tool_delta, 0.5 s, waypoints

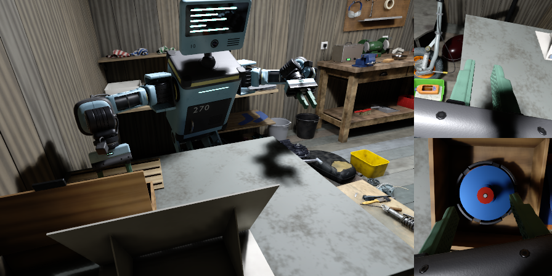R -295 424 612, 16 95 -27, -87 0 -49, 66. L 364 294 881, 10 47 -87, -99 -1 -12, 22. Base. Camera 558, -3 42 91, 100 7 0

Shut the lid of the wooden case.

R542520424494530562500 L500500500 B500500500
